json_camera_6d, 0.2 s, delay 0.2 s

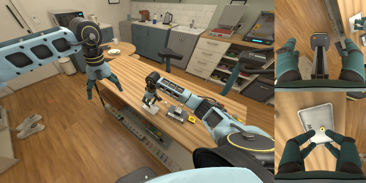R 90 83 693, 0 70 71, -80 43 -42, 22, tips 18 -19 131, 19 19 131, -19 20 131, -19 -19 131. L -142 -7 417, 0 70 71, 94 -25 25, 112, tips 19 66 131, 19 -66 131, -19 -66 131, -19 66 131. Base. Camera 605, 0 -70 -71
{"right": {"position": [0.090, 0.083, 0.693], "rotation": [0.597, 0.570, -0.564, -0.803, 0.428, -0.415], "gripper": 0.022, "thumb": [0.018, -0.019, 0.131], "index": [0.019, 0.019, 0.131], "middle": [-0.019, 0.020, 0.131], "ring": [-0.019, -0.019, 0.131]}, "left": {"position": [-0.142, -0.007, 0.417], "rotation": [-0.352, -0.668, 0.655, 0.936, -0.250, 0.248], "gripper": 0.112, "thumb": [0.019, 0.066, 0.131], "index": [0.019, -0.066, 0.131], "middle": [-0.019, -0.066, 0.131], "ring": [-0.019, 0.066, 0.131]}, "base": [0.000, 0.000, 0.000]}

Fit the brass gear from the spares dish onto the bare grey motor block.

{"right": {"position": [0.082, 0.091, 0.701], "rotation": [0.588, 0.579, -0.565, -0.809, 0.422, -0.409], "gripper": 0.023, "thumb": [0.018, -0.019, 0.131], "index": [0.019, 0.020, 0.132], "middle": [-0.019, 0.020, 0.131], "ring": [-0.019, -0.020, 0.131]}, "left": {"position": [-0.141, -0.007, 0.417], "rotation": [-0.352, -0.669, 0.655, 0.936, -0.250, 0.248], "gripper": 0.112, "thumb": [0.019, 0.066, 0.131], "index": [0.019, -0.066, 0.131], "middle": [-0.019, -0.066, 0.131], "ring": [-0.019, 0.066, 0.131]}, "base": [0.000, 0.000, 0.000]}
